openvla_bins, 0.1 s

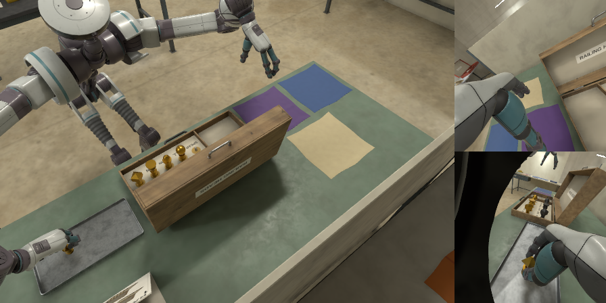R -564 320 1029, -15 38 91, 82 -47 33, 24, tips 22 36 153, 30 80 155, 6 80 155. L 117 -339 1198, 4 61 79, -74 -52 43, 119, tips 22 14 152, 30 -130 154, 6 -130 154. Base. Camera 1056, -4 -61 -79

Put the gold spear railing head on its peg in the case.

128 128 128 128 128 128 42 128 131 128 128 126 128 128 125 128 128 128 128 128 128 128 255 128 128 128 128 128 128 128 128 128 128 128 128
